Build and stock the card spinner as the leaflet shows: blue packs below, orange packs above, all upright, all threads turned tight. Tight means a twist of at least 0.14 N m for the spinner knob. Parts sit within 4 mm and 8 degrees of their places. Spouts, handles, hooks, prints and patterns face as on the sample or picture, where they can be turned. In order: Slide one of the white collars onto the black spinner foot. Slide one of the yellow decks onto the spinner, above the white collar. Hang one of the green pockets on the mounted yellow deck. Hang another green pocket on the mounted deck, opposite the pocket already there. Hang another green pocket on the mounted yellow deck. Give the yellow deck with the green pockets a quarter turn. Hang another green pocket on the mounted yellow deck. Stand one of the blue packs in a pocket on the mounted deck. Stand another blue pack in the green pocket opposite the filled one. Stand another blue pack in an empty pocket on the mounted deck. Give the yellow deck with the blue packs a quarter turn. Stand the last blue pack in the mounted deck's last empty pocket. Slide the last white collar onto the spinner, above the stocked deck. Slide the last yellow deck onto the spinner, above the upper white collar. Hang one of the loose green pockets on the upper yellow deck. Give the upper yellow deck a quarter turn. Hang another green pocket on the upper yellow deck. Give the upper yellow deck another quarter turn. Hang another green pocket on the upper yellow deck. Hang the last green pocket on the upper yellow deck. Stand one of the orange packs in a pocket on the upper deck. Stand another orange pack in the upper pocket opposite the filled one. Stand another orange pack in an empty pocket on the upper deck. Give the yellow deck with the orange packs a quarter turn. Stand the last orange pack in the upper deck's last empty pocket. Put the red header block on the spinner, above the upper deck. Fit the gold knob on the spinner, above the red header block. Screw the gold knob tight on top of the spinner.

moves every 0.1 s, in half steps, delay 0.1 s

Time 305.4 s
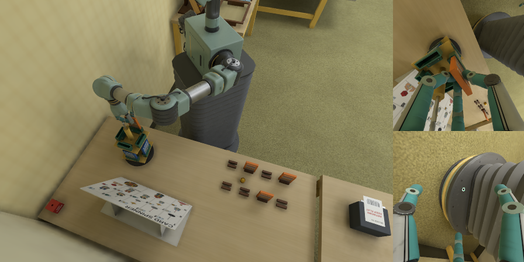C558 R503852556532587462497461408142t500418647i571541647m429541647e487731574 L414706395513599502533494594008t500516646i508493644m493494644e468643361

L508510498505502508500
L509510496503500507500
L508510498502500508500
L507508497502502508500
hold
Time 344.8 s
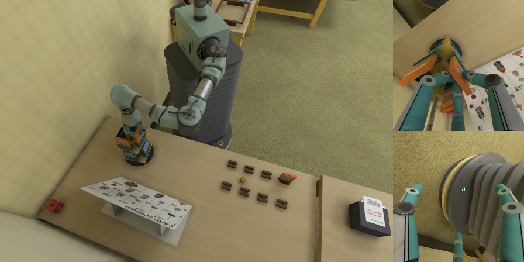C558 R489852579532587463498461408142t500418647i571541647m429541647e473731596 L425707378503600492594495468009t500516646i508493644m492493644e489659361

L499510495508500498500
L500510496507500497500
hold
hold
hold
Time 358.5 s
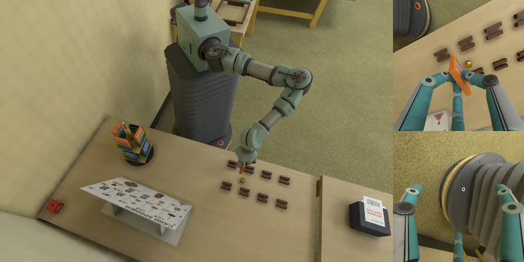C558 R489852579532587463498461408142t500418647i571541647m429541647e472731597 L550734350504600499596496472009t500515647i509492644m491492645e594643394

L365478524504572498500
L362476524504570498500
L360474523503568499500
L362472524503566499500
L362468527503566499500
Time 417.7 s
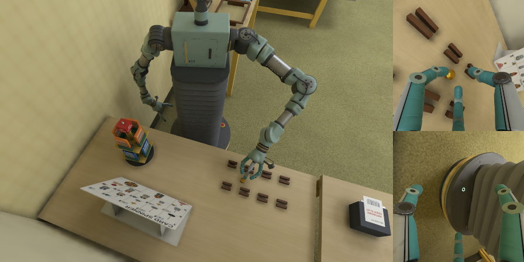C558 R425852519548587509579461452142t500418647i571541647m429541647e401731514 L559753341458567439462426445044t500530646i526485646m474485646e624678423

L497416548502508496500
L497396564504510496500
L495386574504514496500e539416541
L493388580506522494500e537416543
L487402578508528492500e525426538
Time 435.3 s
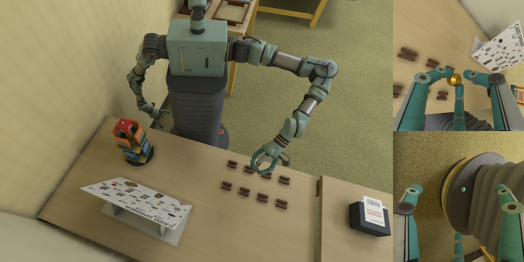C558 R421852501548587509579461452142t500418647i571541647m429541647e397731496 L560716337444567452449426456025t500519644i519491645m481491644e632652419

L496498506500498500500
L498498502
hold
hold
hold
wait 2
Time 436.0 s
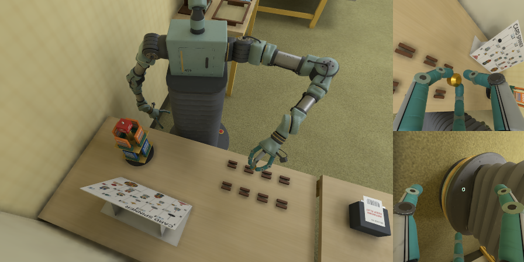C558 R421852501548587509579461452142t500418647i571541647m429541647e397731496 L559716338444567451449426456025t500519644i519491645m481491644e632652419

B504503493
B514511478
B527520460
B538527445
B543530437
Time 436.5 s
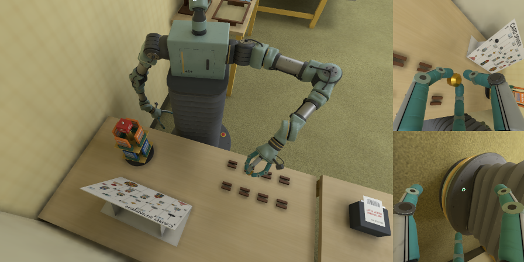C558 R429852499549587503573461445142t500418647i571541647m429541647e406731495 L551715324440567457445426461025t500519644i519491645m481491644e631652396

B542530438
B536526446
L496490511 B526519461
B513509480
hold
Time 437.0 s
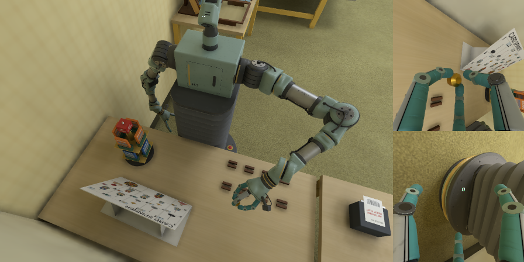C558 R444852492549587496564462433142t500418647i571541647m429541647e419731493 L536716297434568468440426470025t500519644i519491645m481491644e627651360

hold
hold
hold
hold
hold
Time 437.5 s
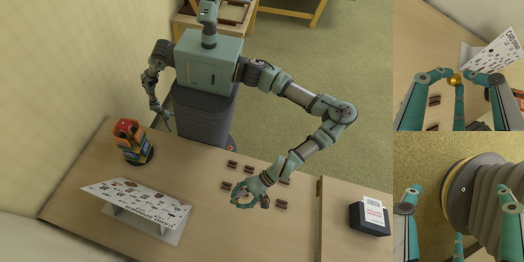C558 R444852493549587496563461433142t500418647i571541647m429541647e420731493 L535716299434567468439426470025t500519644i519491645m481491644e626652358

hold
hold
hold
hold
hold
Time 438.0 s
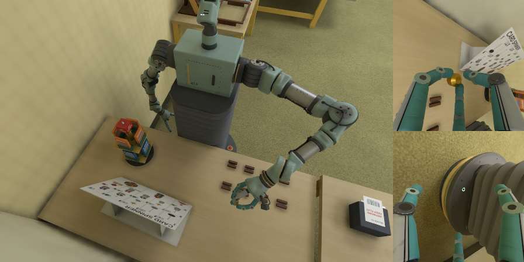C558 R444852493549587496563461433142t500418647i571541647m429541647e420731493 L535715299434567467439426470025t500519644i519491645m481491644e626652359

hold
hold
hold
L505520495500492500500
L511548487500484500500
L516584488500480500500
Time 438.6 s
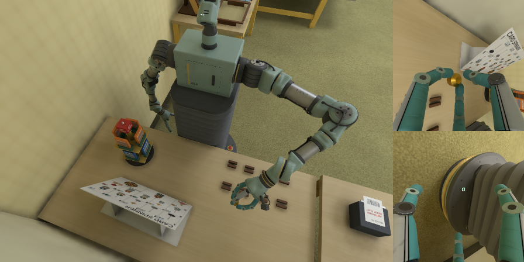C558 R444852492549587496563461433142t500418647i571541647m429541647e420731493 L535716298434567467440426470025t500519644i519491645m481491644e626652358

L519604493500484500500
L521620501500488500500
L522624505500490500500
L520616507498492500500
L518604506498492500500
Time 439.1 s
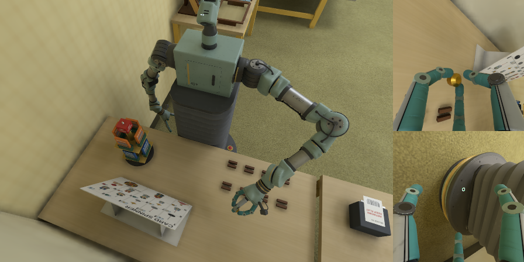C558 R444852492549587496563461433142t500418647i571541647m429541647e420731493 L540743296439568459444426462025t500519644i519491645m481491644e623667356

L514586505498494500500
L511570503
L507552502500498500500
L502536501
L499518502
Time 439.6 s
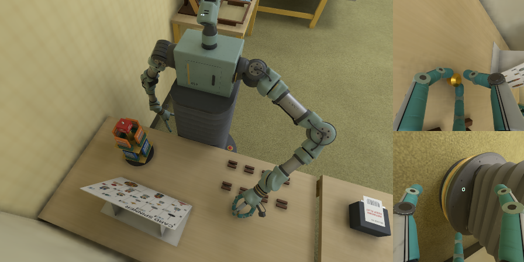C558 R444852492549587496563461433142t500418647i571541647m429541647e420731493 L543761297440567457446426461025t500519644i519491645m481491644e621680358

hold
hold
hold
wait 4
L498496499506500492500
L495494497512500483500e471458460
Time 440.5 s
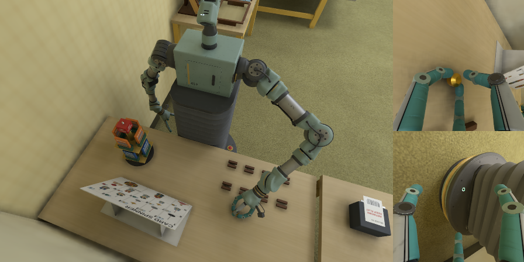C558 R444852492549587496563461433142t500418647i571541647m429541647e420731493 L543763297440567457445426460025t500519644i519491645m481491644e621681358

L490492494516500475500
L491494496518500475500
L493494498518500475500
L495494497518500475500
L493494496518500475500e456472466
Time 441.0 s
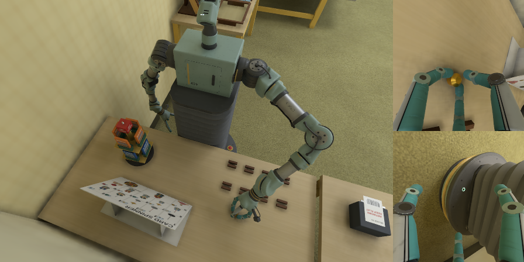C558 R444852492549587496563461433142t500418647i571541647m429541647e420731493 L541763296454582467434443452025t500519644i519491645m481491644e613670348

L491494496518500475500
L491494498518500475500
L491494496516500473500
L491496496516500475500e447492470
L491496496518500475500e448498474
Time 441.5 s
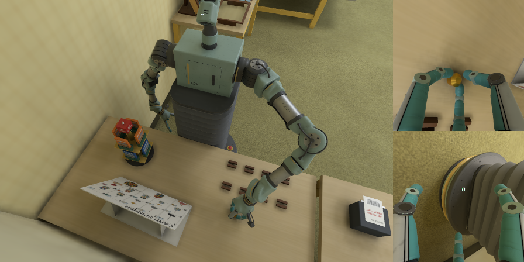C558 R444852492549587496563461433142t500418647i571541647m429541647e420731493 L540763295473594480424467445025t500519644i519491645m481492644e600664339

L493496498518500475500e444496475
L493496498518500475500
L493498496518500475500
L493500496518500475500
L493498496516500475500
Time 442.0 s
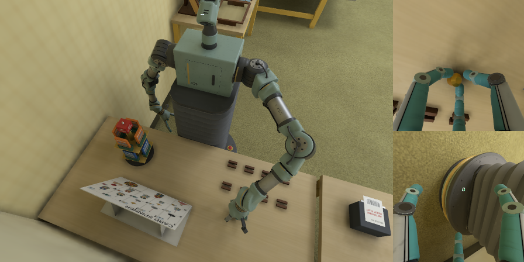C558 R444852492549587496563461433142t500418647i571541647m429541647e420731493 L539763294493600495419491441025t500519644i519491645m481492644e586663334

L493498496516500475500
L493500496516500475500
L493500498516500475500e429522489
L494500500512500483500
L496502499
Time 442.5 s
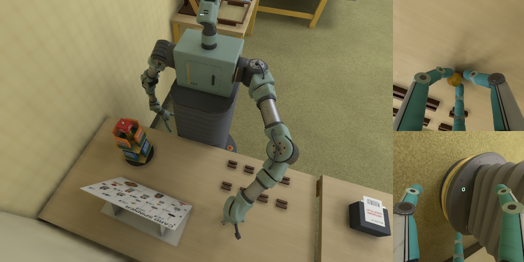C558 R444852492549587496563461433142t500418647i571541647m429541647e420731493 L538764293511599508420514442025t500519644i519491645m481492644e571665331

L498500499500500500500
hold
L500498500497500503500
L500500498497500503500
L498500499497500505500
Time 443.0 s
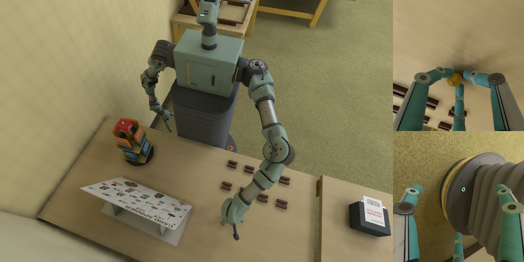C558 R444852493549587496563461433142t500418647i571541647m429541647e420731494 L537764293510599507420513442024t500519644i519492645m481492644e571666331

L498500499497500505500
L498500500497500505500
L498500500497500505500
L500500500497500505500
L500498500495500505500
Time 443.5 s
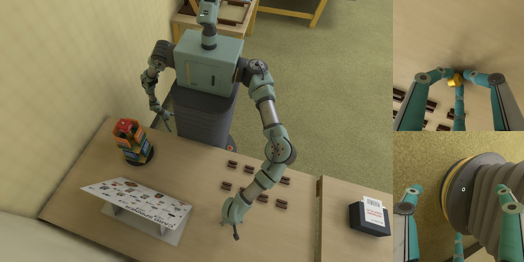C558 R444852492549587496563461433142t500418647i571541647m429541647e420731494 L536765292507600506419509441024t500519644i519492645m481492644e572666331

hold
hold
hold
hold
hold
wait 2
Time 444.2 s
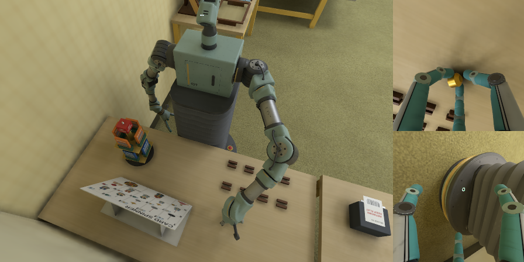C558 R444852492549587496563461433142t500418647i571541647m429541647e420731494 L536765292505600504419507441024t500519644i518492645m481492644e574666331

Lt500503501i498498500m502498500
Lt500508502i504495501m496495501
Lt500511502i508493502m493493502
Li508494502m493494502
hold
Li502499500
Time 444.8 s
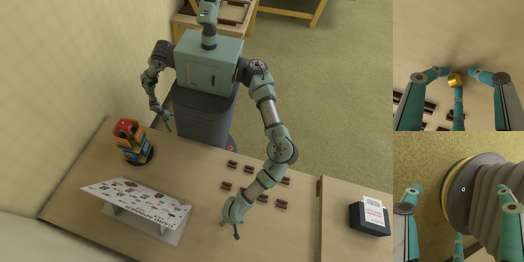C558 R444852492549587496563461433142t500418647i571541647m429541647e420731494 L536765292505600504419507441043t500530646i526485647m475485646e574666331

hold
hold
L500482502
L500466502
L500452500
L500450502
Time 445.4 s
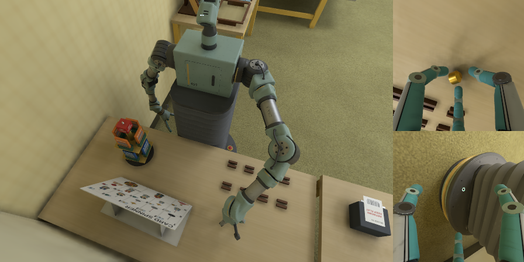C558 R444852492549587496563461433142t500418647i571541647m429541647e420731494 L536761292505600504419507441045t500531646i526485646m473485647e575664331

L500454502
L501464504
L502478501
hold
hold
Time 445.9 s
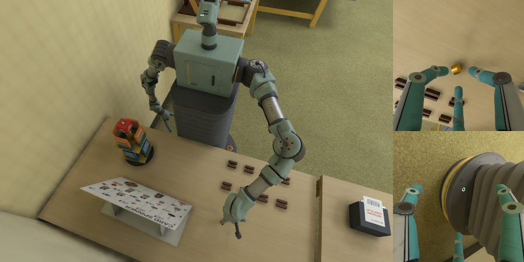C558 R444852493549587496563461433142t500418647i571541647m429541647e420731494 L536753292505600504419507441045t500531646i526485646m473485647e577658331

hold
hold
L515492502t500498500i497501500m503502499
L535488501500498500500t500495499i493504498m508504498
L566492500498492499500t500498499i498501499m503502499
L591500500495488497500t500501501i502499501m498499501
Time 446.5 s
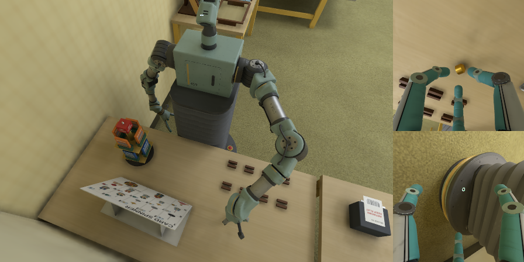C558 R444852492549587496563461433142t500418647i571541647m429541647e420731494 L540752292505600504420507441037t500528646i523487646m478487646e579657332

L615502498490476494500m496498501e578504524
L630496494487464491500t500502501e586504530
L638490490483452488500
L635486489478446487500
L627484489476444487500e574502541
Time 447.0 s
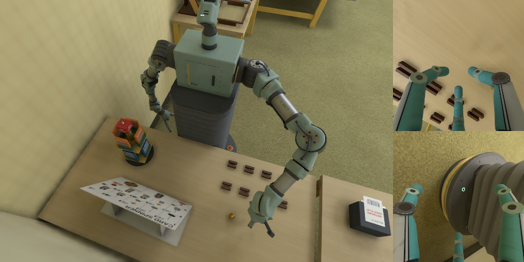C558 R444852492549587496563461433142t500418647i571541647m429541647e420731494 L570752289513599495441504419043t500530647i525485647m474485647e600656339

L619482489475446490500e570506540
L609484491475452492500
L601484491476456494500
L595484491478458493500
L587486493478460495500
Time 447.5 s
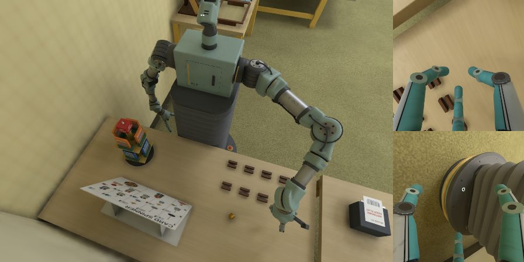C558 R444852492549587496563461433142t500418647i571541647m429541647e420731494 L596749286523596484477489403043t500530647i526485647m474485647e615657348

L559488496485474498500
L529494499
hold
L498498500500500498500
hold
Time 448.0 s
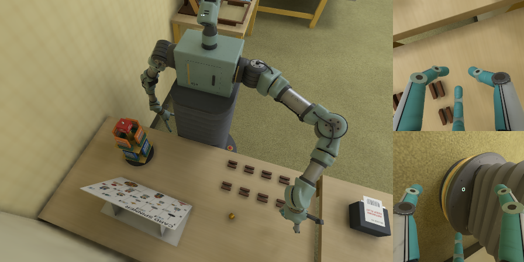C558 R444852492549587496563461433142t500418647i571541647m429541647e420731494 L604748285526594480488483402043t500530647i526485647m474485647e618657351

hold
B500499499
B497495492
B491486480
B484475465
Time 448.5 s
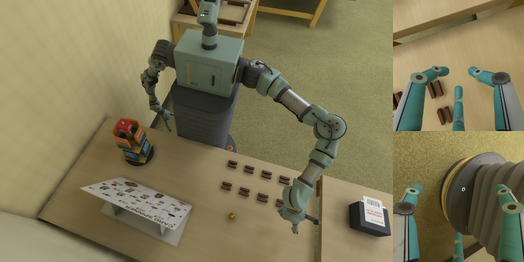C558 R443852496548587495562462432142t500418647i571541647m429541647e419731498 L599749284526594480485483402043t500530647i526485647m474485647e614657350

B477464451
B471457439
B467451430
B464448425
B463447423
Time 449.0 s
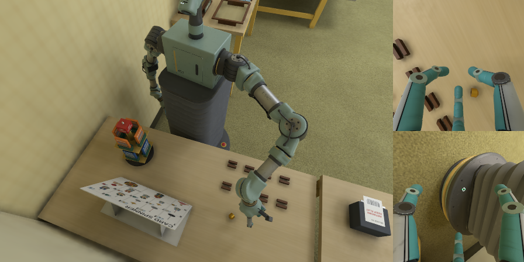C558 R440852532547587484545461420142t500418647i571541647m429541647e417731539 L545747293521594474464483408043t500530647i526485647m474485647e575657352

B464448425
B467451430
B470456437
B475464447
B482473460
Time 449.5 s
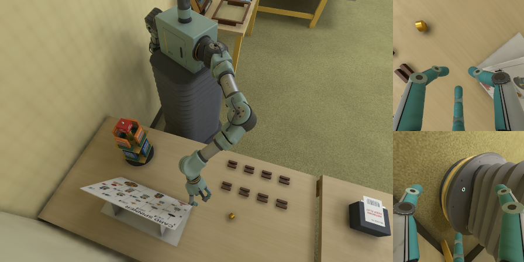C558 R446852572542587473525461411142t500418647i571541647m429541647e426731583 L491747314515594470443483419043t500530647i526485647m474485647e534657364

B489483475
hold
hold
hold
hold
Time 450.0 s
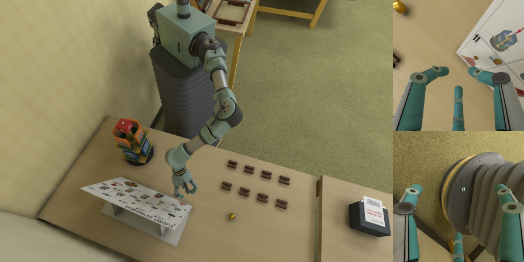C558 R449852578540587472521461410142t500418647i571541647m429541647e428731591 L482748318513594469440483422043t500530647i526485647m474485647e527658367

hold
hold
hold
hold
hold
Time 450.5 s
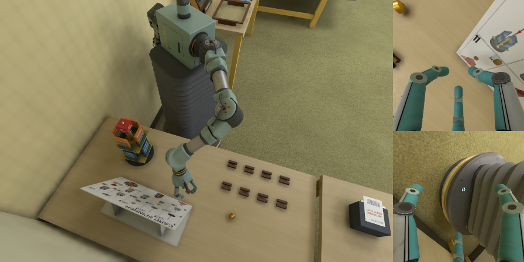C558 R449852578540587472521461410142t500418647i571541647m429541647e428731591 L482747319513594469440483422043t500530647i526485647m474485647e528657367

L538500488490480504500
L575500474479462510500
L606502463472448517500
L608504459470448518500
L612506454469446520500
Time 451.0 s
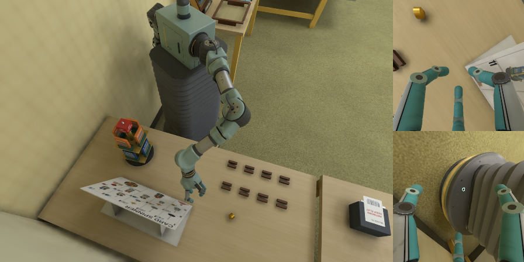C558 R449852578540587472521461410142t500418647i571541647m429541647e428731591 L498748312515590460465467412043t500530647i526485647m474485647e539659370

L612506452466446522500
L615504452466448525500
L614504456466452525500
L606502460470456524500
L595502466473462521500
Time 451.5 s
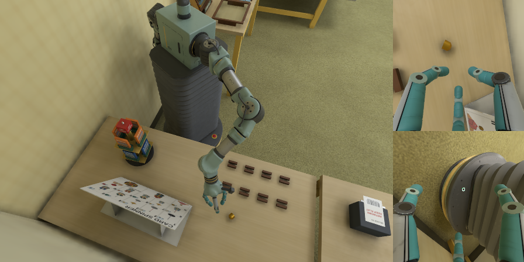C558 R449852578540587472521461410142t500418647i571541647m429541647e428731591 L524750301519581444508442419043t500530647i526485647m474485647e553663376

L582500472480474517500
L567500482486484511500
L543508492
L521514499
L504512501
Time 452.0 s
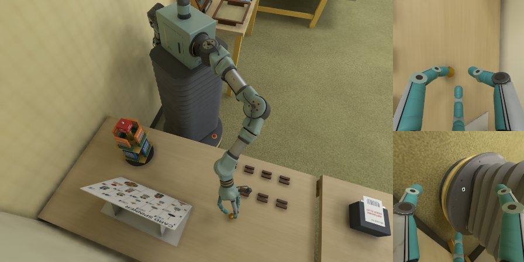C558 R449852578540587472521461410142t500418647i571541647m429541647e428731591 L537752296520577439524436427043t500530647i526485647m474485647e557664378

L500506503
hold
hold
hold
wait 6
L510488518504490507500
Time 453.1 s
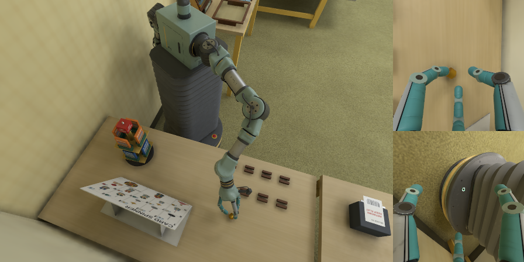C558 R449852578540587472521461410142t500418647i571541647m429541647e428731591 L537753296520577439523436427043t500530647i526485647m474485647e557664378

L519482534508480514500
L532474553514468520500
L538472564515460521500
L543472570520454523500
L546474573520448523500
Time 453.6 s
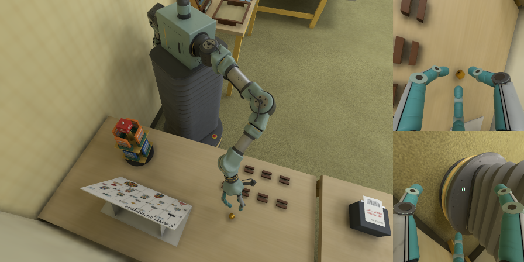C558 R449852578540587472521461410142t500418647i571541647m429541647e428731591 L543749306522584450546446430043t500530647i526485647m474485647e564661382

L547476571521446521500
L549478570520444517500
L552482567520442514500e531496529
L552486564520442511500e525500526
L552488561520442509500e520502520
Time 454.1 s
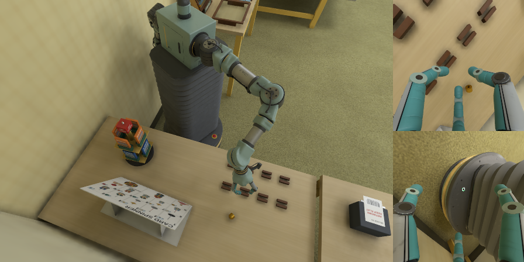C558 R449852578540587472521461410142t500418647i571541647m429541647e428731591 L556745323526594477582466454043t500530647i526485647m474485647e574658390

L552488558520440506500e517500517
L555490558520440503500
L555492558520440500500
L555492558518440496500
L553492557517440492500
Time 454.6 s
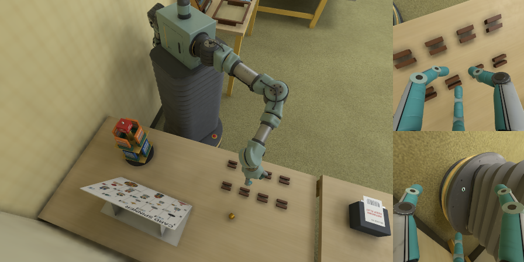C558 R449852578540587472521461410142t500418647i571541647m429541647e428731591 L568744337528596505596473493043t500530647i526485647m474485647e578658393

L553492554517440489500
L553494554517442486500
L553494554516442485500
L550494554516444482500
L550494554516446479500
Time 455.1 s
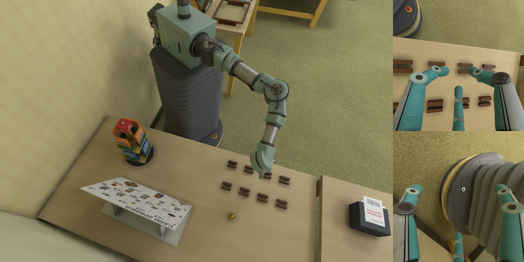C558 R449852578540587472521461410142t500418647i571541647m429541647e428731591 L580743350529591530586461533043t500530647i526485647m474485647e578658394

L550496554517448475500
L552496553517448472500
L552496553516450470500
L552494553516452468500
L549494550513456468500
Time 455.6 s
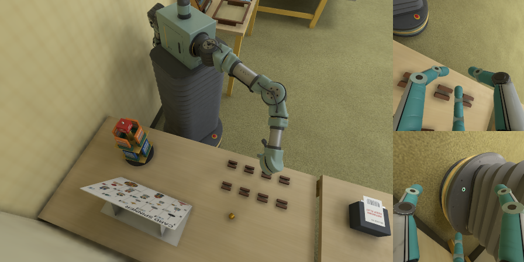C558 R449852578540587472521461410142t500418647i571541647m429541647e428731591 L592742363531578554556439556043t500530647i526485647m474485647e575658391

L532496536510470476500
L515496519
hold
hold
hold
hold
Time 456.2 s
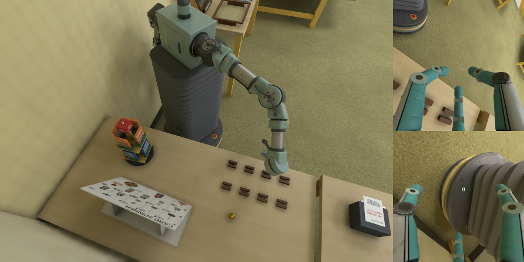C558 R449852578540587472521461410142t500418647i571541647m429541647e428731591 L597741368531573561542432560043t500530647i526485647m474485647e574659389

hold
L499498501
hold
L499500504
L500498503
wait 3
B500502497
B500508486
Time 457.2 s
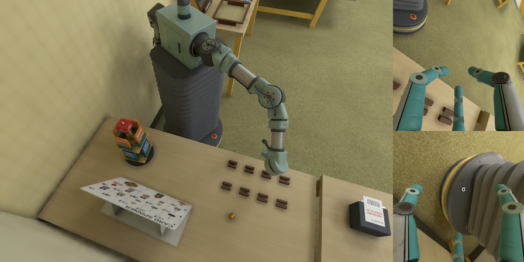C558 R449852578540587472521461410142t500418647i571541647m429541647e428731591 L597742368531573561542432560043t500530647i526485647m474485647e574659389

B501517471
L501502499500498500500 B502527456
B502535444
L502504494 B503541434
B503545427
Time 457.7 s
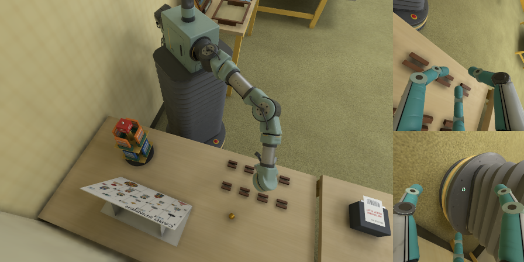C558 R470852571535587465506461408142t500418647i571541647m429541647e451731587 L581742340540573556551432552043t500530647i526485647m474485647e561659364

B504546424
B504546424
B504543428
B503539435
B503533445
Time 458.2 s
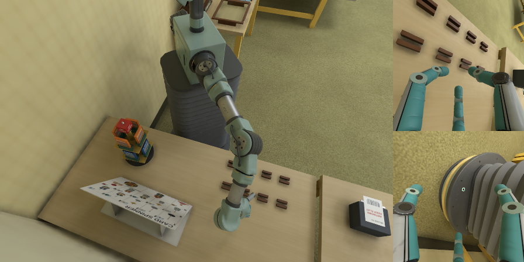C558 R499852553525587458482461410142t500418647i571541647m429541647e486731574 L546742300553573543563432537043t500530647i526485647m474485647e534659330

B502526458
B501516473
B500507488
hold
hold
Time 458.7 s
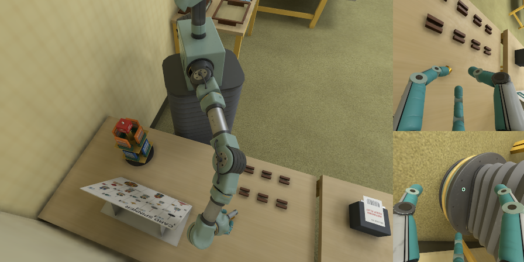C558 R508852545521587456474461411142t500418647i571541647m429541647e497731567 L532742290557572539566431532043t500530647i526485647m474485647e524659320

hold
hold
hold
hold
hold
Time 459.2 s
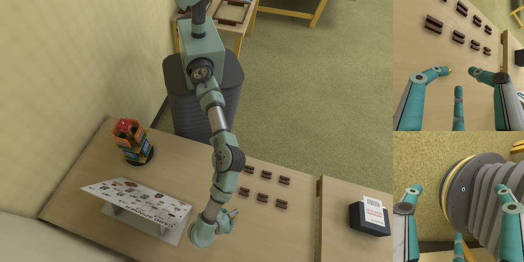C558 R508852546521587456474461411142t500418647i571541647m429541647e496731567 L533742290557573539566432532043t500530647i526485647m474485647e523659320

hold
hold
hold
hold
L506510502499490489500
L512524503497482480500
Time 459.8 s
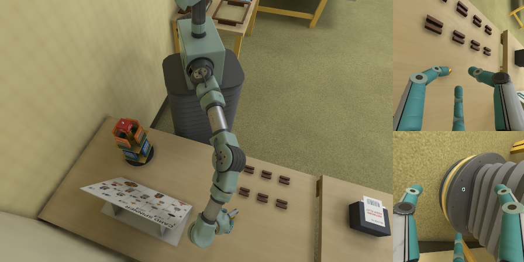C558 R508852546521587456474461412142t500418647i571541647m429541647e496731567 L533742290557573539566432532043t500530647i526485647m474485647e522660320

L510540503495482480500
L507548506497490489500
L503546505
L503534505
L501518502
